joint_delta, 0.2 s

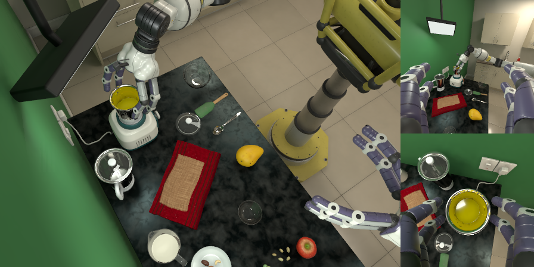R joints 86 18 -58 58 -120 87 -75, 1045 -221 1088, 45 11 -88, 30 -95 3, 137, tips 29 -81 235, 29 81 235, -29 81 235, -29 -80 234. L joints 49 50 4 101 -61 78 -112, 676 413 1399, 36 -93 -7, -93 -36 8, 202, tips 29 117 235, 29 -117 234, -29 -117 234, -29 117 234. Torso joints 604. Camera 1149 446 2122, -25 -35 -90, -88 47 6

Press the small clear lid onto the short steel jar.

R524493501484508515494499t500500500i500500500m500501500r500499500
